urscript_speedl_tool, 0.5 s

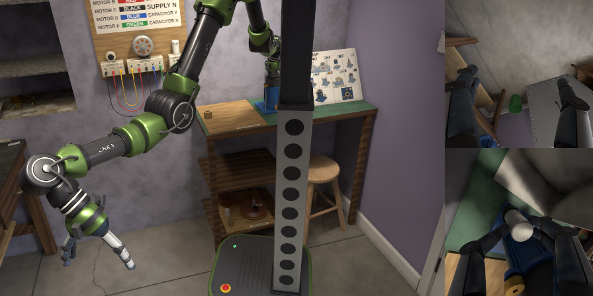R 282 703 1968, 25 95 -20, 75 -32 -58, 30, tips 0 -24 145, 12 23 147, -12 25 146. L -305 597 580, 0 100 0, 98 0 -19, 126, tips 0 75 145, 12 -74 147, -12 -74 147. Base. Camera 806, -2 49 87, 100 5 0

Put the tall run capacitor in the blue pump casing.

speedl(in_tool([0.000, -0.007, 0.024, 0.00, 0.00, 0.00]), a=5) # right
rq_move(223) # right
set_thumb([0.000, 0.000, 0.000]) # right
set_index([0.000, 0.000, 0.000]) # right
set_middle([0.000, 0.000, 0.000]) # right
speedl(in_tool([0.000, 0.000, 0.000, 0.00, 0.00, 0.00]), a=5) # left
rq_move(0) # left
set_thumb([0.000, 0.000, 0.000]) # left
set_index([0.000, 0.000, 0.000]) # left
set_middle([0.000, 0.000, 0.000]) # left
set_base([0.000, 0.000, 0.000])
